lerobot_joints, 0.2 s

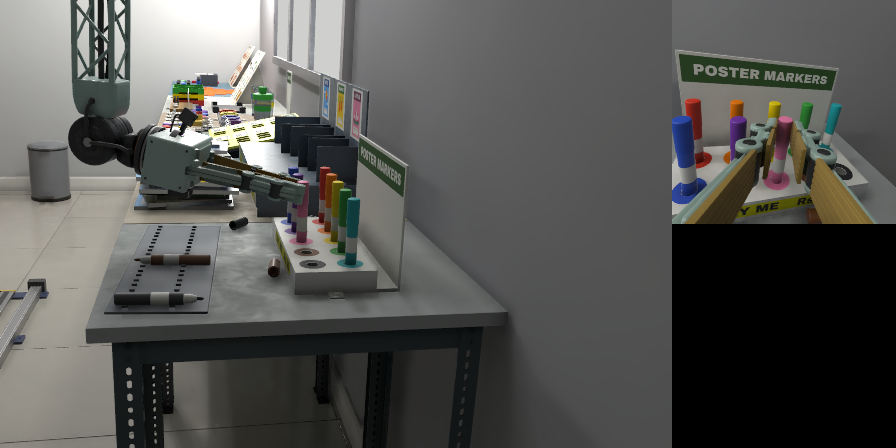R joints 15 66 117 2 -81 0, 961 -258 126, 94 -28 -20, -29 -96 0, 20. Torso joints 194. Base. Camera 823 -1379 388, 18 94 -27, 98 -18 4
{"j1.pos": 14.8, "j2.pos": 65.9, "j3.pos": 116.7, "j4.pos": 2.1, "j5.pos": -81.0, "j6.pos": 0.1, "grip.pos": 11, "t1.pos": 193.8, "forward.pos": 0.0, "left.pos": 0.0, "turn_left.pos": 0.0}

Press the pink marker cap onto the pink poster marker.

{"j1.pos": 14.8, "j2.pos": 65.7, "j3.pos": 116.8, "j4.pos": 2.1, "j5.pos": -80.4, "j6.pos": 0.0, "grip.pos": 18, "t1.pos": 193.6, "forward.pos": 0.0, "left.pos": -0.1, "turn_left.pos": 0.0}
